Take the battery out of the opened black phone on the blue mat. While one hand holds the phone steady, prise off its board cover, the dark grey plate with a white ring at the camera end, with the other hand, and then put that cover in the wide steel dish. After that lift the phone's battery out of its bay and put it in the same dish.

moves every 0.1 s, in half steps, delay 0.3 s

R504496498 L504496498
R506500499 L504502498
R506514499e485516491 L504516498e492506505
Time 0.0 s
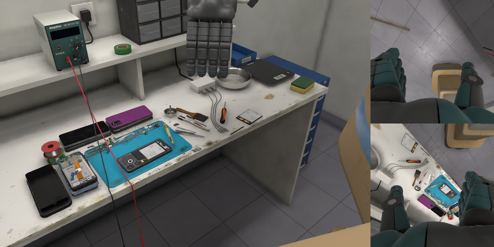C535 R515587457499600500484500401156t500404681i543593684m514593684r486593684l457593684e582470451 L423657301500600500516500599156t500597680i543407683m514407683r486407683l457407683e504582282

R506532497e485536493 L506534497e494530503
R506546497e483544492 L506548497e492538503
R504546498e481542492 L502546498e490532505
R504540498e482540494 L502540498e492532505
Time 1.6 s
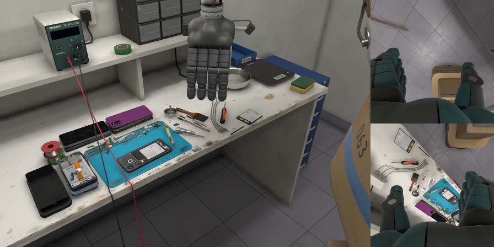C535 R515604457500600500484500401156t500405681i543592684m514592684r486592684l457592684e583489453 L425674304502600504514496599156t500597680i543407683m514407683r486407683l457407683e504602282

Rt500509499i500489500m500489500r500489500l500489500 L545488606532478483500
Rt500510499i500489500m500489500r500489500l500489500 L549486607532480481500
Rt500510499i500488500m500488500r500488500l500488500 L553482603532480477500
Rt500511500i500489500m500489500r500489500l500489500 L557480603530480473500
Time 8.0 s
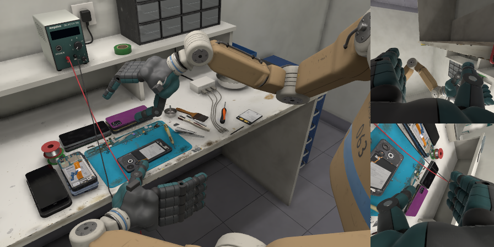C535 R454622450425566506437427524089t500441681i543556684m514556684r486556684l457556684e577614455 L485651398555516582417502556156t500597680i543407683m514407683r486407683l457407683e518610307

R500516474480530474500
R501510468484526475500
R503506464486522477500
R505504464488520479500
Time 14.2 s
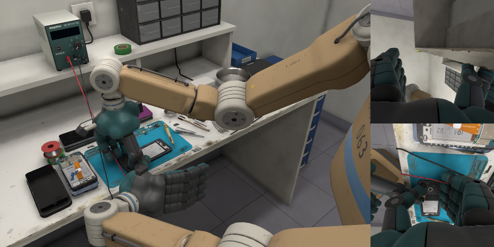C535 R452651424504600503437501578041t500465680i543532683m514532683r486532683l457532683e530605418 L486654408550526583414502551156t500596681i543407683m514407683r486407683l457407683e521610312

Rt500516495i500494499m500494499r500494499l500494499
Rt500511497i500496499m500496499r500496499l500496499
Rt500507498
Rt500508498
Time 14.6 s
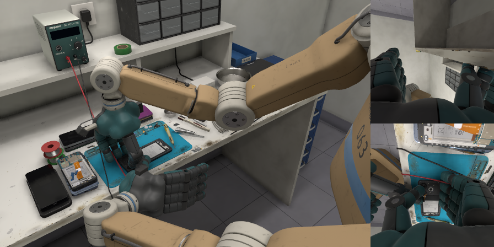C535 R452651424504600503437500578037t500468680i543531683m514531683r486531683l457531683e530606418 L486654408550526583414503551156t500597680i543407683m514407683r486407683l457407683e520609312

hold
Rt500509497i500496499m500496499r500496499l500496499
Rt500510497
Rt500511497 Lt500501499
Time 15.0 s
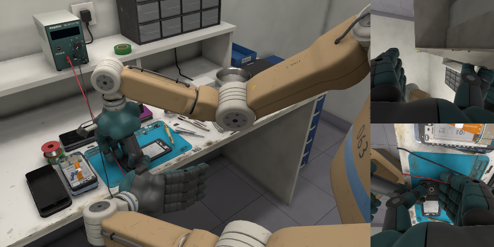C535 R452652423504600503437500577034t500470679i543530683m514530683r486530683l457530683e530606418 L486654408550526583414503551156t500597680i543407683m514407683r486407683l457407683e520609312

hold
Rt500507498i500497499m500497499r500497499l500497499
R506502499t500500501i500501500m500501500r500501500l500501500 L505500494t500502498
Rt500495502i500502501m500502501r500502501l500502501
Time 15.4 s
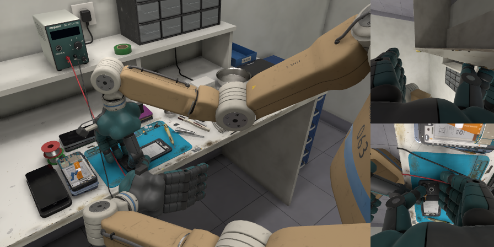C535 R452652423504600503437500577034t500470679i543530683m514530683r486530683l457530683e530606418 L486654408550526583414503551156t500597680i543407683m514407683r486407683l457407683e520609312

R506502497t500494502i500503501m500503501r500503501l500503501
Rt500493502
R508504497t500492501
Rt500491501i500501500r500501500l500501500 Lt500504498
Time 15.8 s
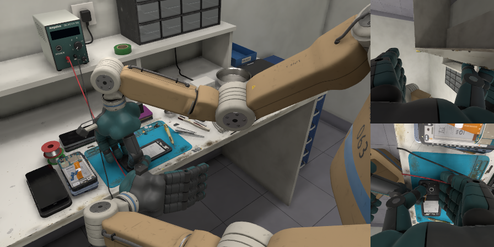C535 R452652423504600503437500578035t500470679i543531683m514531683r486531683l457531683e530606418 L486654408550526583414503551156t500595680i543407683m514407683r486407683l457407683e521610312

Rt500490501 Lt500505498
Rt500489501m500502500
Rt500488501m500503500 Lt500506498
Rt500487502
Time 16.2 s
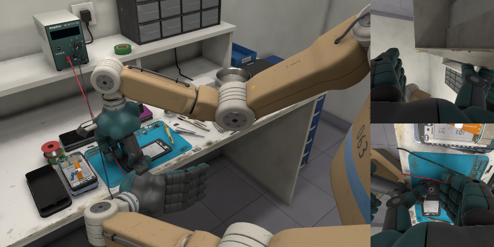C535 R452652424504600503437500578036t500469679i543531683m514531683r486531683l457531683e530606418 L486654408550526583414503551156t500594681i543407683m514407683r486407683l457407683e521610312

R508500497t500487502
R508494497t500488502m500504500
R506490497 Lt500506497
Rm500502500
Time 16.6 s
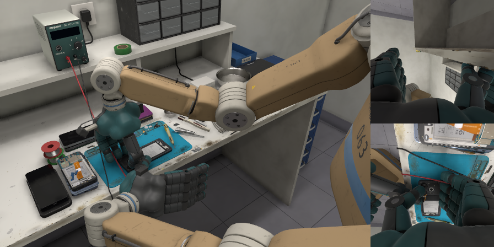C535 R452652424504600503437500578039t500467679i543532683m514531683r486532683l457532683e530606418 L486654408550526583414503551156t500596681i543407683m514407683r486407683l457407683e521610312

Rm500501500
hold
Rt500494501m500500501
R506500495500498500500t500495501m500500501
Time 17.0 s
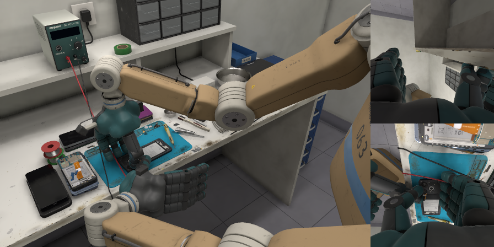C535 R452650424504600503437500578045t500461681i543533683m514533683r486533683l457533683e530606418 L486654408550526583414502551156t500596681i543407683m514407683r486407683l457407683e521610312

Rm500500501
Rt500496501m500501500
Rt500496501m500501500 Lt500506496
Rt500497501m500501500
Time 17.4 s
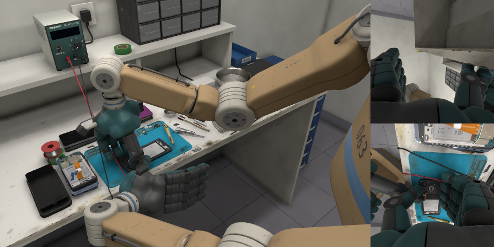C535 R452650424504600503437500578046t500461681i543533683m514533683r486533683l457533683e530606418 L486654408550526583414503551156t500596681i543407683m514407683r486407683l457407683e521610312

Rm500501500
R508500497t500499500m500499500
Rt500499500
hold
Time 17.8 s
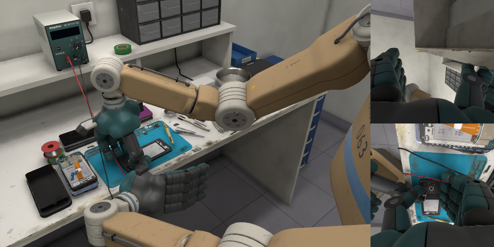C535 R452650423504600503437500577044t500463681i543533684m514533684r486533684l457533684e530606418 L487654408550526583414503551156t500596680i543407683m514407683r486407683l457407683e521610312

R508502497
hold
R508502497
hold
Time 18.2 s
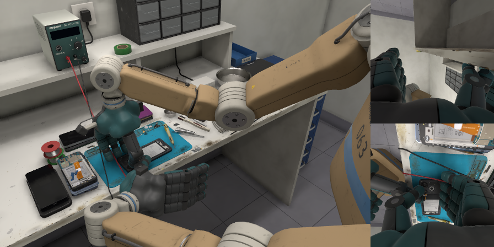C535 R452650423504600503437500578041t500465680i543533684m514533684r486533684l457533684e530606418 L487654408550526583414503551156t500597680i543407683m514407683r486407683l457407683e521610312

Rt500496501
Lt500506498
R508504497t500495501
R508506497 Lt500505498
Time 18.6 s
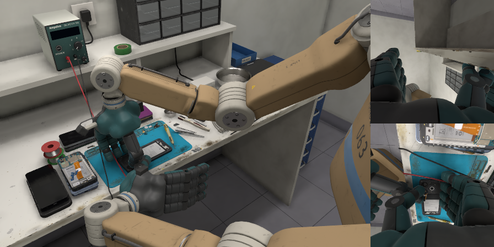C535 R453650423504600503437500578040t500466680i543533684m514533684r486533684l457533684e530606418 L487654408550526583414503551156t500597680i543407683m514407683r486407683l457407683e521610312

R506508499t500495501
R504512498t500495501
R504512498t500495501 Lt500504498
hold
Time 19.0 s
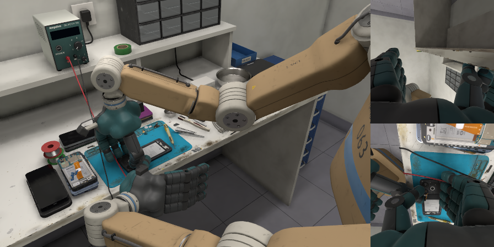C535 R453651423504600503437500577041t500466680i543533684m514533684r486533684l457533684e530606418 L487654408550525583414503551156t500598680i543407683m514407683r486407683l457407683e521610312

hold
Rt500501501i500497500m500497500r500497500l500497500
Rt500503500i500498500m500498500r500498500l500498500 Lt500503498
Rt500512497i500495499m500495499r500495499l500495499
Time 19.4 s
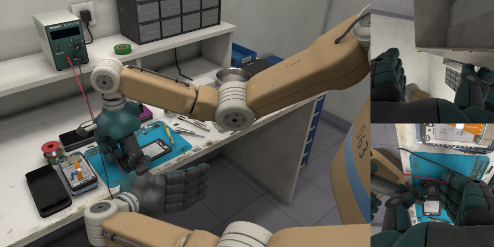C535 R453651423504600502437501577041t500465680i543533684m514533684r486533684l457533684e530606418 L487654408550525583414503551156t500597680i543407683m514407683r486407683l457407683e521609312

R508506499t500508498i500497499m500497499r500497499l500497499
hold
Rt500505499i500497499m500497499r500497499l500497499
R506504499m500496499
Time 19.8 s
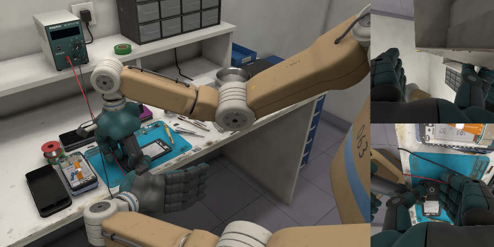C535 R453652423504600503437500577034t500471679i543531683m514531683r486531683l457531683e530606418 L486654408550526583414503551156t500596680i543407683m514407683r486407683l457407683e520609312

Rt500506498i500496499r500496499l500496499
Rt500507498
Ri500495499m500495499
Rt500508498r500495499l500495499
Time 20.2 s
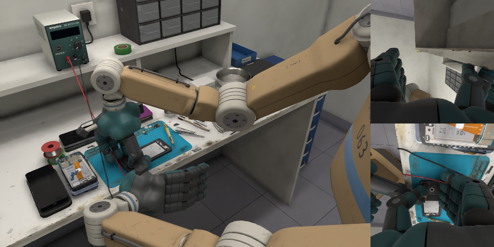C535 R453652423504600503437500577034t500471679i543531683m514531683r486531683l457531683e530606418 L486654408550526583414503551156t500596680i543407683m514407683r486407683l457407683e520609312

hold
Rt500510497m500494499
hold
hold
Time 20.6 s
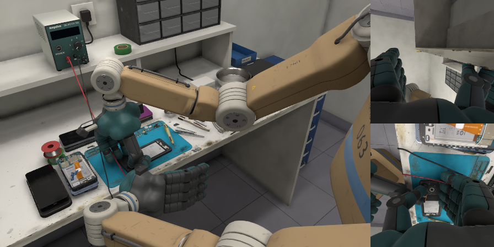C535 R453652423504600503437500577034t500471679i543531683m514531683r486531683l457531683e530606418 L487654408550526583414503551156t500597680i543407683m514407683r486407683l457407683e520609312

hold
hold
hold
hold
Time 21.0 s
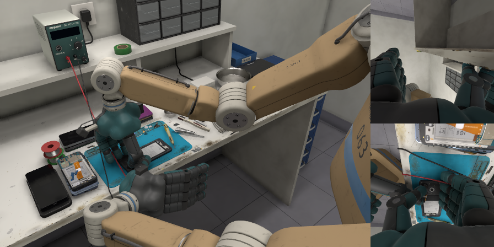C535 R453652423504600503437500577034t500471679i543531683m514531683r486531683l457531683e530606418 L487654408550526583414503551156t500597680i543407683m514407683r486407683l457407683e520609312

R506496499
R506490499t500509498m500495499
R508490499506498503500t500505499i500496499m500496499r500496499l500496499
R512490499507498507500t500498501i500499500m500499500r500499500l500499500
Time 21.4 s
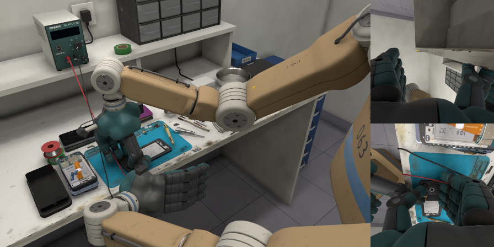C535 R453652423504600503437500577034t500471679i543531683m514531683r486531683l457531683e530606418 L487654408550526583414503551156t500596680i543407683m514407683r486407683l457407683e520609312

R510498497t500491502i500503500m500503500r500503500l500503500
R506502497t500489502 Lt500503499
R504504496t500487502
Rt500487502 Lt500502499
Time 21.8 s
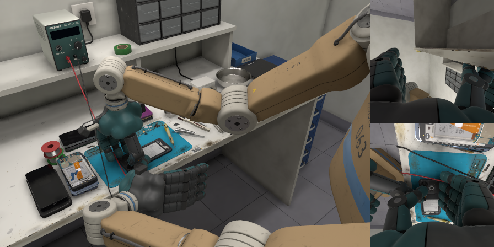C535 R453650424501600506437496577030t500474679i543530683m514530683r486530683l457530683e532609417 L486654408550526582414503551156t500598680i543407683m514407683r486407683l457407683e520609312

Rt500487502 Lt500501499
Rt500487502 Lt500501499
Rt500487502 Lt500502499
Rt500486502
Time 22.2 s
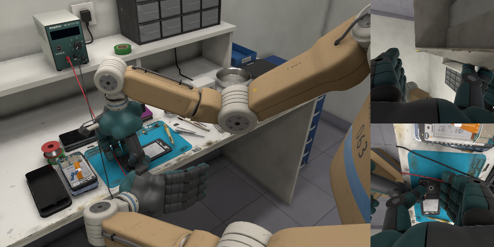C535 R453651424501600506437496577037t500469679i543533683m514533683r486533683l457533683e532608417 L486654408550525583414503551156t500597680i543407683m514407683r486407683l457407683e521610312

Rt500486502
hold
Rt500486502i500501500m500501500r500501500l500501500
R511504491
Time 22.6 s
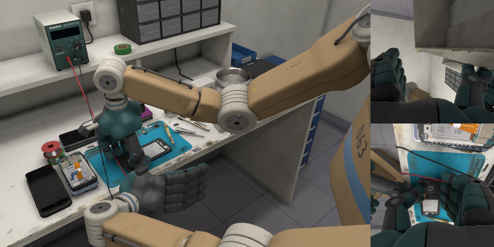C535 R453651424501600506437496577041t500466680i543533683m514533683r486533683l457533683e532608418 L486654408550525583414502551156t500596680i543407683m514407683r486407683l457407683e521610312

Rt500486501
Rt500487501
Rt500487501
hold
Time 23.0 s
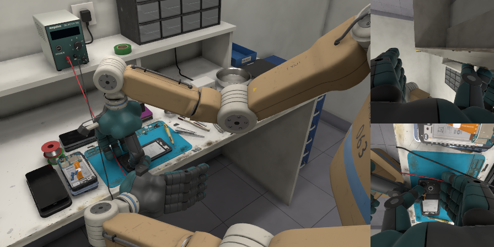C535 R453650424501600506437496577044t500464680i543533683m514533683r486533683l457533683e532608418 L486654408549525583414502551156t500596681i543407683m514407683r486407683l457407683e521610312

hold
R506498495498500498500t500496500 L502494496502502498500t500505497
R500490498496500496500t500505499i500498500m500498500r500498500l500498500 L502490496510502501500
R500490500t500502500i500499500m500499500r500499500l500499500 L504492496510504503500t500506497
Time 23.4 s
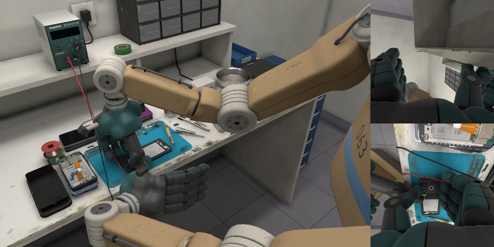C535 R453650424501600506437496577046t500462680i543534683m514534683r486534683l457534683e532608417 L486654408549525583414502550156t500595681i543407683m514407683r486407683l457407683e522611312

R504492498500498500500t500506499i500498500m500498500r500498500l500498500 L508498499509504507500
R506494497t500513497i500494499m500494499r500494499l500494499 L514504499509502509500t500504498
Rt500502500i500499500m500499500r500499500l500499500 L514506499509500511500
Rt500497501i500501500m500501500r500501500l500501500 L512506499t500499500
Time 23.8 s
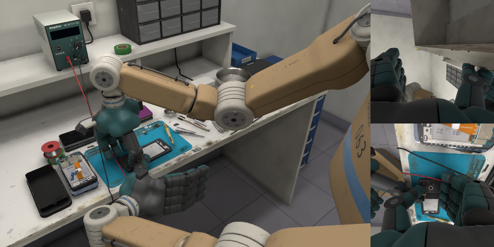C535 R452649424504600503437500577042t500465680i543532683m514532683r486532683l457532683e530606418 L486654408550520584415495552156t500598679i543407683m514407683r486407683l457407683e519608312

R502496496 L510504497500502504500t500497501
Rt500496501 L508504495t500497502
L509504493496500502500t500497502
L509502493t500497502
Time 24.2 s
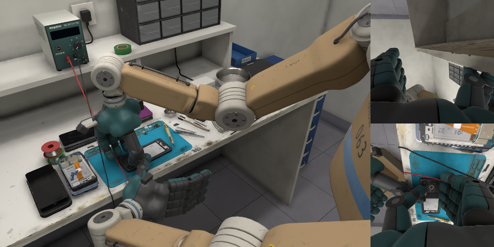C535 R453649424503600504436499577038t500467680i543531683m514531683r486531683l457531683e530606418 L487657409549519585415489552156t500599679i543407683m514407683r486407683l457407683e518606313

Lt500496502
hold
hold
R502500500 Lt500497501
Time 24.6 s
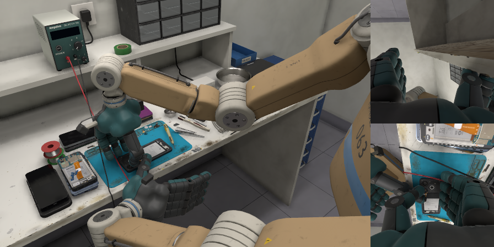C535 R453649424503600504436499577040t500465680i543532683m514532683r486532683l457532683e530606418 L487658410549521585416486552156t500598680i543407683m514407683r486407683l457407683e517605314

R502504500 Lt500497501
R502506500 Lt500497501
R502506500
R502506498
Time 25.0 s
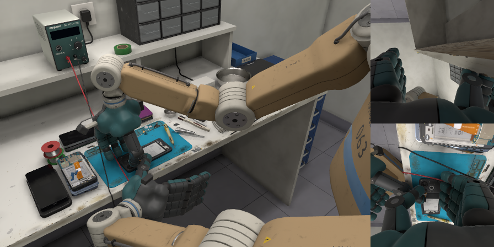C535 R453650424504600504436499577040t500465680i543532683m514532683r486532683l457532683e531606418 L487658410549521585416486552156t500597680i543407683m514407683r486407683l457407683e517605314

R504506498
hold
R502504498
Rt500498501
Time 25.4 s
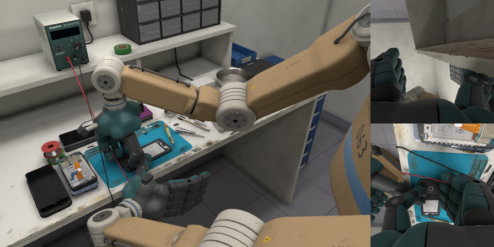C535 R453651424503600504436499577040t500466680i543532683m514532683r486532683l457532683e531606418 L487658410549521585416486552156t500597680i543407683m514407683r486407683l457407683e517605314

Rm500501501 Lt500496502
hold
R504506496t500498501
hold
R506506495502502500500
Rt500501500i500498500m500498500r500498500l500498500
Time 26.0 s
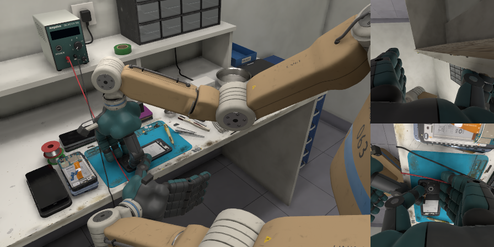C535 R453651424503600503436500577041t500465680i543532683m514532683r486532683l457532683e531606418 L487658410549521585416486552156t500597680i543407683m514407683r486407683l457407683e517604314

Rt500502500i500499500m500499500r500499500l500499500
Rt500510497i500496499m500496499r500496499l500496499 Lt500496502
Rt500519494i500492498m500492498r500492498l500492498
Rt500522493i500490498m500490498r500490498l500490498
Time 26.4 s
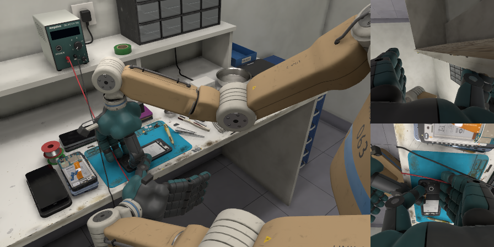C535 R453651424503600503437500577038t500467680i543531683m514531683r486531683l457531683e531607418 L487658410549521585416486552156t500597680i543407683m514407683r486407683l457407683e517604314

Rt500518494i500492498m500492498r500492498l500492498
Rt500516495i500495499m500495499r500495499l500495499
Rt500511497i500498500m500498500r500498500l500498500
Rt500506499i500500501m500500501r500500501l500500501 Lt500495503
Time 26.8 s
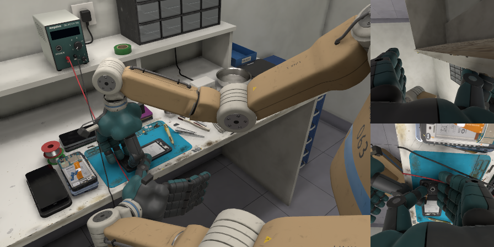C535 R453652423504600503437500577025t500474678i543524682m514524682r486524682l457524682e531607418 L487658409549521585416486552156t500597680i543407683m514407683r486407683l457407683e517604314

Rt500503500i500502501m500502501r500502501l500502501
Rt500502501
R500502504t500500501i500503501m500504501r500503501l500503501
R500500502t500499501i500503501m500503501r500503501l500503501 Lt500495502
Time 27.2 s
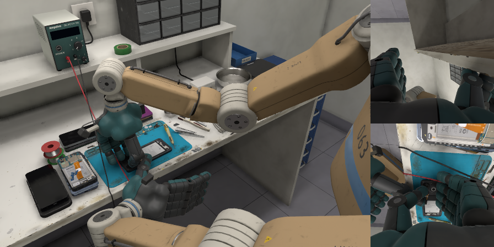C535 R453652423504600503436500577021t500475678i543522682m514522682r486522682l457522682e531607418 L487658409549521585416486552156t500597680i543407683m514407683r486407683l457407683e517604314

R502498502t500494501i500505501m500505501r500505501l500505501
R502496500t500494501
R502492500t500494502i500503501m500503501r500503501l500503501
R504490498502500502500t500495502
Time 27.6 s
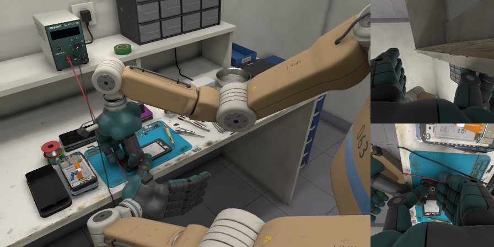C535 R453652424504600503437500577027t500472679i543525683m514525683r486525683l457525683e531607418 L487658410549521585416486552156t500596681i543407683m514407683r486407683l457407683e517604314

R504490496t500497501 L515500491495500494500t500497501
R502492496t500499500
Rt500501499
Lt500497501
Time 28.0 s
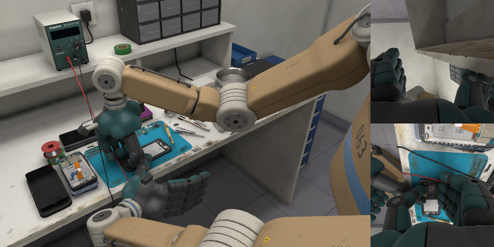C535 R453651424503600504437499577035t500467681i543528683m514528683r486528683l457528683e531607418 L487658410549521585416486552156t500595681i543407683m514407683r486407683l457407683e517605314

Lt500498501
Rt500498500i500503500m500503500r500503500l500503500
R504496500t500496500i500504500m500504500r500504500l500504500
Ri500504500m500504500r500504500l500504500
R502498500500500498500
R502498500
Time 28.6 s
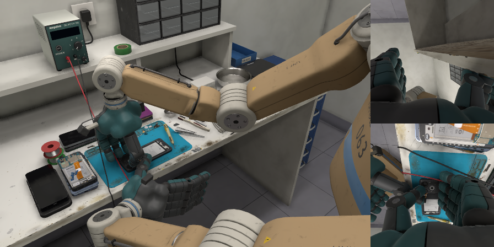C535 R453650424503600504437498577036t500467680i543530684m514530684r486530684l457530684e531607418 L487658410549521585416486552156t500596680i543407683m514407683r486407683l457407683e517605314

R502498500498500500500
R502500500
R502504500t500499500
R502506498
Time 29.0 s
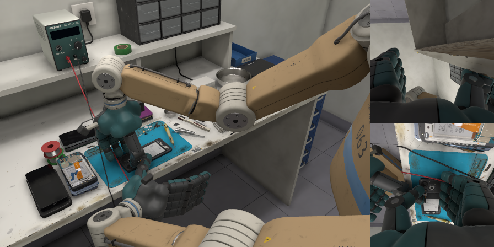C535 R453650424504600504437499577042t500465680i543533684m514533684r486533684l457533684e531607418 L487658410549521585416486552156t500596680i543407683m514407683r486407683l457407683e517605314

R504506498
R504508498 Lt500498501
hold
R504508496500500498500t500499500
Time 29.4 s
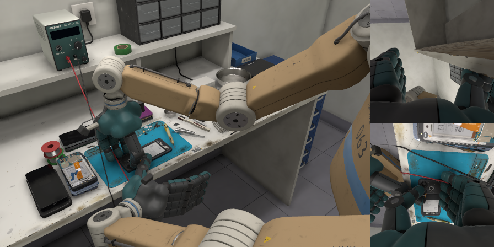C535 R453651424503600503437500577042t500464680i543533684m514533684r486533684l457533684e531607419 L487658410549521585416486552156t500596680i543407683m514407683r486407683l457407683e517605314

Rm500501500
Rt500498500
Rt500502500i500498500m500498500r500498500l500498500 Lt500497502
Rt500504500i500496500m500496500r500496500l500496500
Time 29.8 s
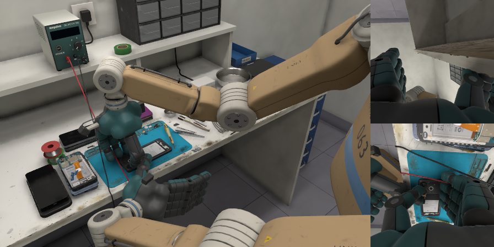C535 R453652424502600504437499578042t500464680i543532683m514532683r486532683l457532683e531607418 L487658410549521585416486552156t500597680i543407683m514407683r486407683l457407683e517604314

hold
Rt500505499i500499500m500499500r500499500l500499500 Lt500496502
Rt500514496i500495499m500495499r500495499l500495499
Rt500524492i500490498m500490498r500490498l500490498
Rt500526490i500489497m500489497r500489497l500489497
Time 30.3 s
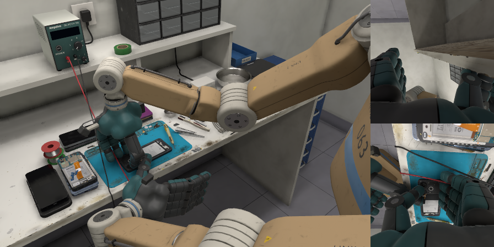C535 R453652424503600504437499578037t500466680i543529683m514529683r486529683l457529683e531607418 L487658410549521585416486552156t500597680i543407683m514407683r486407683l457407683e517604314

hold
Rt500526491i500489497m500489497r500489497l500489497 Lt500497501
Rt500523492
Rt500521493i500490497m500490497r500490497l500490497
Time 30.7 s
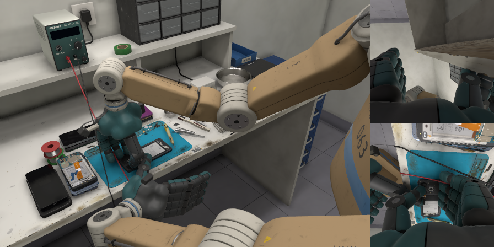C535 R453652424503600504437499578033t500470679i543529683m514529683r486529683l457529683e531607418 L487658410549521585416486552156t500596681i543407683m514407683r486407683l457407683e517604314

hold
R504500498
R504496498 Lt500497501
R504494496
R504492496
